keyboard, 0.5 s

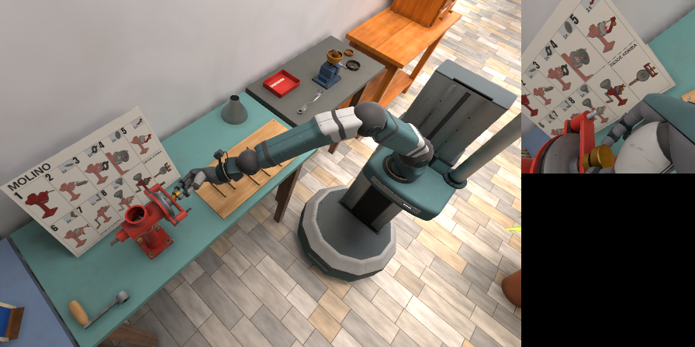R -179 781 430, -68 17 -72, -54 54 64, 15, tips 15 26 124, 16 67 125, 7 45 63. Base. Camera 944, 8 83 55, 100 -9 0

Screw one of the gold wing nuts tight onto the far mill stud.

> z10 thumb 0 -5 0 index 0 6 0 middle 0 -1 10
